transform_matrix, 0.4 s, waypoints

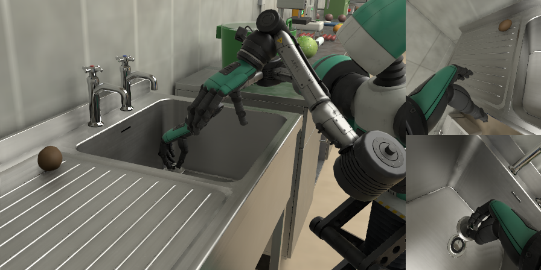R 503 -387 804, 0 0 -100, 88 -47 0, 12, tips 15 32 124, 21 61 126, 4 59 125, -13 53 122, -28 55 109. L 531 -14 1066, 0 0 -100, -100 0 0, 96, tips 15 12 123, 21 -106 124, 4 -106 125, -13 -107 122, -28 -104 102. Camera 896 772 1373, -36 -86 -36, -93 38 3
right matrix: 0.472 0.882 0.004 0.503 0.882 -0.472 0.001 -0.387 0.003 0.003 -1.000 0.804; gripper: 0.012; thumb: 0.015 0.032 0.124; index: 0.021 0.061 0.126; middle: 0.004 0.059 0.125; ring: -0.013 0.053 0.122; little: -0.028 0.055 0.109
left matrix: 0.000 -1.000 0.000 0.531 -1.000 0.000 -0.005 -0.014 0.005 0.000 -1.000 1.066; gripper: 0.096; thumb: 0.015 0.012 0.123; index: 0.021 -0.106 0.124; middle: 0.004 -0.106 0.125; ring: -0.013 -0.107 0.122; little: -0.028 -0.104 0.102

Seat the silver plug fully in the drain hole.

right matrix: 0.473 0.881 0.003 0.462 0.881 -0.473 0.002 -0.423 0.003 0.002 -1.000 0.702; gripper: 0.000; thumb: 0.016 0.044 0.121; index: 0.021 0.053 0.123; middle: 0.004 0.056 0.124; ring: -0.012 0.053 0.122
left matrix: 0.001 -1.000 0.000 0.531 -1.000 -0.001 -0.004 -0.014 0.004 0.000 -1.000 1.066
